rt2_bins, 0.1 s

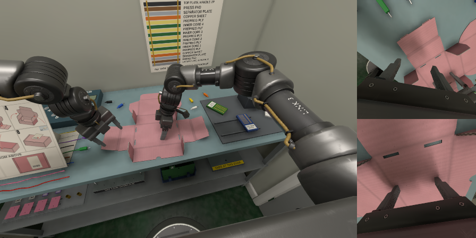R 552 -7 17, 1 26 -97, -100 4 0, 90. L 494 197 97, 17 -13 -98, 69 -70 21, 78. Base. Head -10 47. Camera 126 -14 539, 67 -12 -73, -17 -98 0

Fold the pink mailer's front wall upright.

0 128 128 128 128 128 128 45 122 120 128 126 137 152 73 128 128 128 128 128
